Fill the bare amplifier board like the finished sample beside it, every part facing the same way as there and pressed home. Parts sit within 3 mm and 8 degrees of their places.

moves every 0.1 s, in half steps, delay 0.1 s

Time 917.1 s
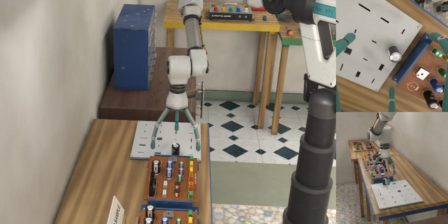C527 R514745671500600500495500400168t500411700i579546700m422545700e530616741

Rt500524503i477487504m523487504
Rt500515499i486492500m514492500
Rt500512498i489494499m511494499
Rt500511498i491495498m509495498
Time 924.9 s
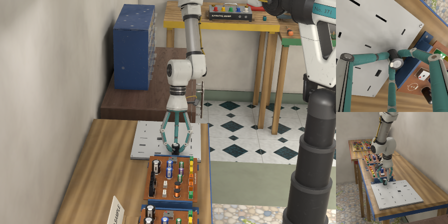C527 R514754671499596472495472404021t500488696i517510700m484509700e530608741

R503482483533500498500
R503482479536498497500
R503482474538498498500
R503484474533498498500
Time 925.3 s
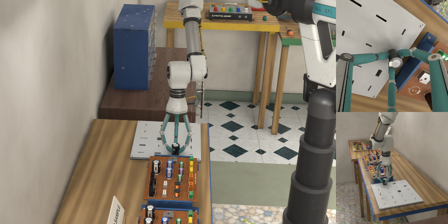C527 R514754671500599488495488401021t500487696i518509699m484508699e530616741

R502484480523500499500
R504484489506500501500
R504484500487500502500
R504484509473500503500t500537483i451473471m549474470
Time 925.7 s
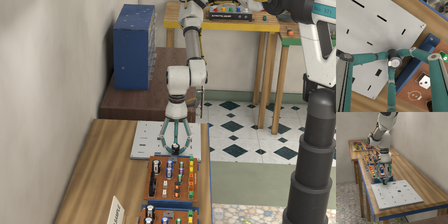C527 R514754670500600503495503400021t500486697i518509699m484507699e531628740

R505484516465500501500
R504486521462500502500
R505488524462500502500t500535483i450472469m549472469
R505488524467500502500
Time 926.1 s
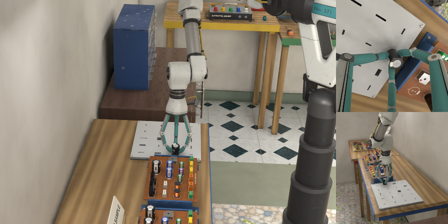C527 R514754670499599486495486401021t500487696i518510700m484508699e530614741

R505488519477498501500
hold
hold
R505486507
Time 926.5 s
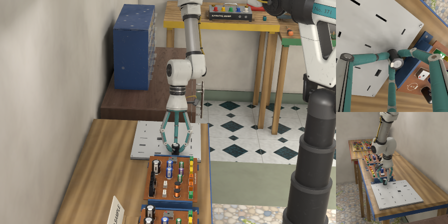C527 R514754671499596471496471404021t500488696i517510700m484509700e530608741

hold
hold
R502484504506502501500
R502480497518502501500
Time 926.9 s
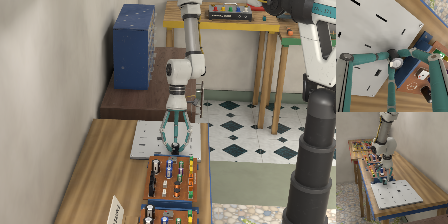C527 R514754671499595470496470405021t500488696i517510700m484508700e530608741

R502478488532500500500
R503480479539500499500
R501480473542500499500
R502482469543500497500
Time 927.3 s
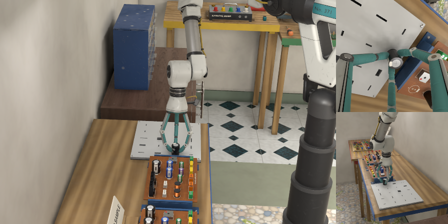C527 R514754671499599484495484401021t500487696i518509700m485508699e530613741

R502484469538500498500
R503484474526498499500
R503484486507498499500
R504482500486500501500
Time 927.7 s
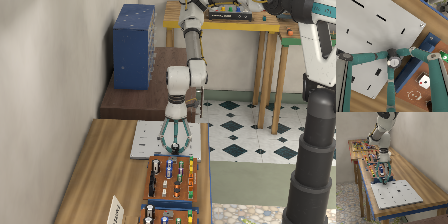C527 R514754669500600506495506400021t500485697i518507699m485506699e532632740

R505478512469500503500
R505476519460500502500
R504476525457500503500
R504478530455500502500
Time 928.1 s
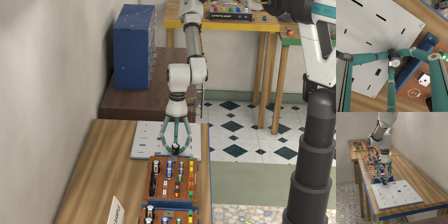C527 R514754670499600493495493400021t500486696i518508699m485507699e531620741

R506478531460500502500
R506478526472498500500
R506478515492498498500
R503478499514500499500
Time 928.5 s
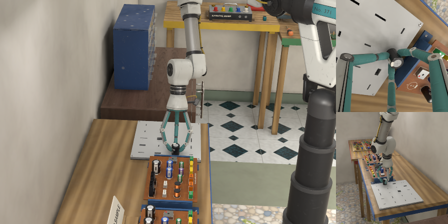C527 R514753671498596471495471405020t500489696i518509700m484506700e530607741

R502480485532500500500
R502480476542500499500
R502482471545500498500
R503486467545500498500
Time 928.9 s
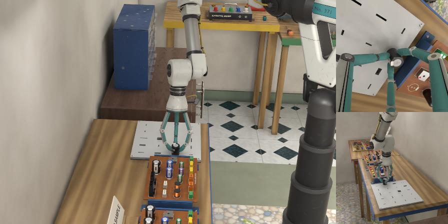C527 R513753671498599483495483402020t500489695i519508700m484505699e529611740

R504486468539500497500
R504486472524498498500
R504486484507498499500
R504484498486500501500
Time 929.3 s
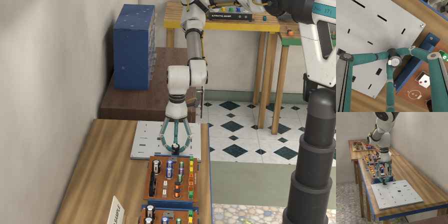C527 R513753669500600506495506400021t500486696i519505699m484503699e534634741

R504482509469500503500
R505480516460500502500
R503478523457500503500
R503478527456500500500
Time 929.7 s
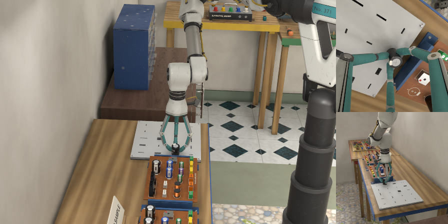C527 R513753670499600493495493400020t500487696i519506699m484504699e531619741

R507480529461498501500
R507480525475498500500
R506480515494500499500
R499484490514500499500t500523490i462486479m540487478
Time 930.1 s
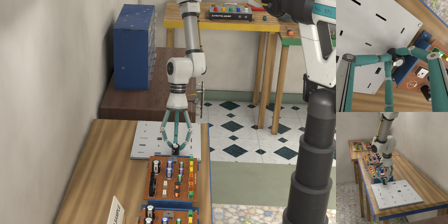C527 R514751672498596471496471404000t500499691i507496694m493494694e529604740

R503490470530500496500t500508500i471490486m522500492
R502498501497500501500t500498507i486493495m508505504
Rt500500505i484492492m510504501
Rt500503502i480489488m514501496
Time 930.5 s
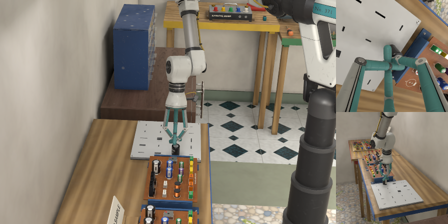C527 R513750670498598479495479402035t500524681i485491686m520479680e527604737

Rt500506500i476487484m517499492
R504498500498500499500t500486511i500501503m494512509
R503498499t500470517i520512512m475524518
R505500498505500498500t500470516
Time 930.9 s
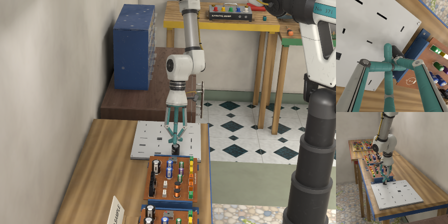C527 R513750672498596471496471404040t500528683i483490689m522478683e528602739

R507504495517500498500
R509504484529500498500
R509500473539500497500
R509494464544500495500
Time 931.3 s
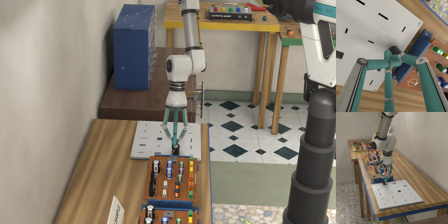C527 R513750672498598478495478403015t500517690i496495696m508485692e527603737

R510490458545500493500
R512488459538500494500
R513486461
R510484474504500498500i507511505
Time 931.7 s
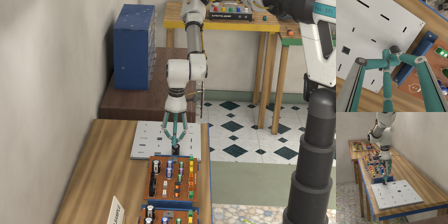C527 R513748670500600503495503400018t500513692i495490695m508481690e535630743

R510488499484500500500
R508488514468500500500
R506484522460498502500
R505480524454498499500
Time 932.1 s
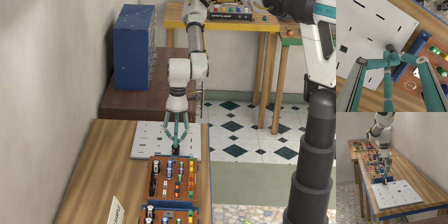C527 R513746668499600499494499400012t500514693i498495697m506484692e532622742

R506478533454500499500
R510478535460500498500
R514480524
R508480507495498497500
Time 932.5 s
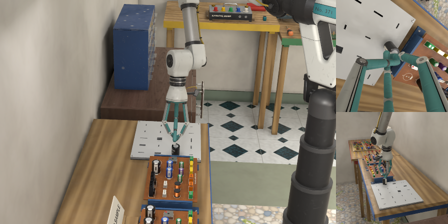C527 R513743670498597474495474404012t500514693i498495697m506484692e527595736

R502478485517500498500
R502476471533500498500
R505476464540500498500
R506478462543500497500
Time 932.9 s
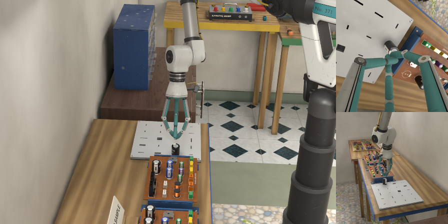C527 R513740670499598478495478403003t500509695i506499700m498492697e525590732

R506480462545500498500
R505480464538498498500
R507482472524498498500
R505482482
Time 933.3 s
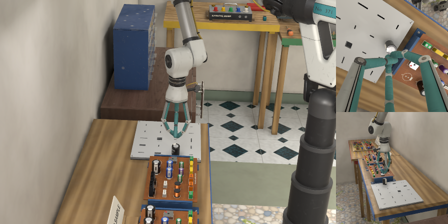C527 R513737666500600503495503400003t500508695i506499700m498492697e514587713

R505482491
R503484495m500509502
hold
R502494497
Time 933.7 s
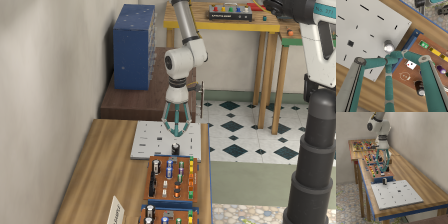C527 R514734664501600508495508400003t500508695i506499700m498492697e512584707

hold
hold
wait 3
R503504502502500501500t500487504i497504499m497508502
R502512504504500500500t500475505i508510500m486514503
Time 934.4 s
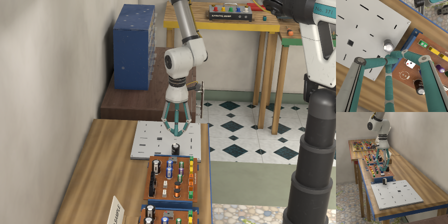C527 R514734664501600508495508400003t500508695i507498700m498492697e512583706

R503522506509500500500t500464505i520517500m474521503
R503528506509500500500t500459503i523519499m473521501
R503530506511500501500m484515499
R505532507511500501500
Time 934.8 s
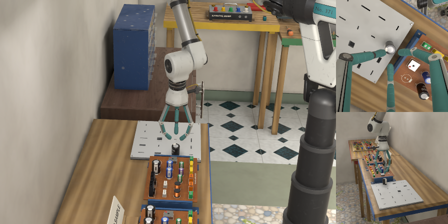C527 R514737665501599512495512401042t500473700i524514700m474510700e510586703

R505530507511500501500t500498500
R503526506509500500500
R502518504
hold
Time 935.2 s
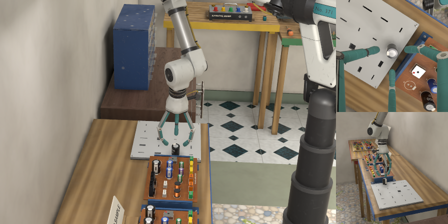C527 R514742666501598518495518402061t500463699i532519699m468519699e507590697

hold
hold
hold
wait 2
R503496499
